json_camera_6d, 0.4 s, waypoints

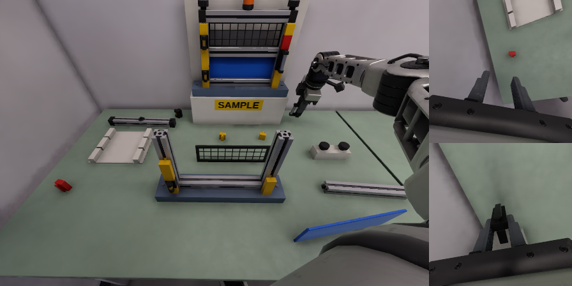R 368 -155 708, 5 50 87, -15 86 -49, 25. L -484 23 308, -16 38 91, 83 55 -9, 41. Base. Head -22 45. Camera 479, 0 -71 -71
{"right": {"position": [0.368, -0.155, 0.708], "rotation": [0.987, 0.109, -0.119, -0.153, 0.860, -0.486], "gripper": 0.025}, "left": {"position": [-0.484, 0.023, 0.308], "rotation": [0.533, -0.744, 0.403, 0.832, 0.548, -0.088], "gripper": 0.041}, "base": [0.000, 0.000, 0.000], "head": [-0.391, 0.784]}

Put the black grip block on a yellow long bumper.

{"right": {"position": [0.352, -0.228, 0.565], "rotation": [0.985, -0.139, 0.101, 0.169, 0.886, -0.432], "gripper": 0.000}, "left": {"position": [-0.484, 0.023, 0.308], "rotation": [0.533, -0.744, 0.402, 0.832, 0.548, -0.087], "gripper": 0.041}, "base": [0.000, 0.000, 0.000], "head": [-0.391, 0.784]}
